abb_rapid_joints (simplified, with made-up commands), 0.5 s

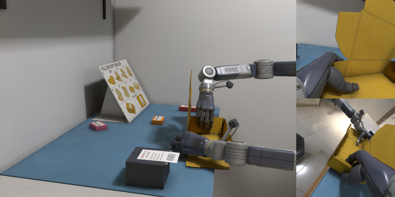R joints 27 83 -89 50 120 -74 -74, 585 -111 854, 0 0 -100, -3 100 0, 15, tips 11 37 121, 20 67 125, 4 68 125, -13 67 121, -27 65 109. L joints 40 40 -58 65 107 -28 -26, 666 111 846, 30 -81 -49, -90 -8 -42, 41, tips 26 2 124, 22 -56 126, 7 -53 116, -12 -85 122, -27 -87 109. Torso joints 493. Base. Camera 609 1221 1253, 17 -96 -21, -98 -18 1
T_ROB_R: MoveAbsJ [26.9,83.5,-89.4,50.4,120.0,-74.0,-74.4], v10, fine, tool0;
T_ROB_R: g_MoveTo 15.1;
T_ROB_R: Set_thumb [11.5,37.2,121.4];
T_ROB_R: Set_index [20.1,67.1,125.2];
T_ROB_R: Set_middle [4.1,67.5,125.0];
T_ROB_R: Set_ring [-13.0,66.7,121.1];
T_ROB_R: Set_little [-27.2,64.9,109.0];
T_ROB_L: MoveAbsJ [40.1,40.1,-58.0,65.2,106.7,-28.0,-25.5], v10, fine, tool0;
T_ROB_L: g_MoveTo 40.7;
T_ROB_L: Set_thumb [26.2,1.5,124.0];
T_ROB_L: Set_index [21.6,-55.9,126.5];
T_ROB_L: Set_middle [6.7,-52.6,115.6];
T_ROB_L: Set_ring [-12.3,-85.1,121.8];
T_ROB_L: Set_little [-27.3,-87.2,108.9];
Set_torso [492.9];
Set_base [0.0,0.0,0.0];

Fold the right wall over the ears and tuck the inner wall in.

T_ROB_R: MoveAbsJ [27.8,83.8,-89.1,49.8,119.9,-75.2,-74.9], v20, fine, tool0;
T_ROB_R: g_MoveTo 0.5;
T_ROB_R: Set_thumb [13.1,58.3,112.1];
T_ROB_R: Set_index [20.0,47.4,118.0];
T_ROB_R: Set_middle [4.7,55.8,119.9];
T_ROB_R: Set_ring [-12.2,60.5,119.5];
T_ROB_R: Set_little [-27.5,65.5,108.9];
T_ROB_L: MoveAbsJ [38.7,38.1,-56.0,63.8,108.0,-28.0,-32.3], v30, fine, tool0;
T_ROB_L: g_MoveTo 25.9;
T_ROB_L: Set_thumb [-10.4,0.5,119.5];
T_ROB_L: Set_index [21.4,-55.0,126.0];
T_ROB_L: Set_middle [4.8,-44.6,110.5];
T_ROB_L: Set_ring [-12.5,-84.6,121.6];
T_ROB_L: Set_little [-27.2,-86.7,109.3];
Set_base [0.1,-0.2,0.0];
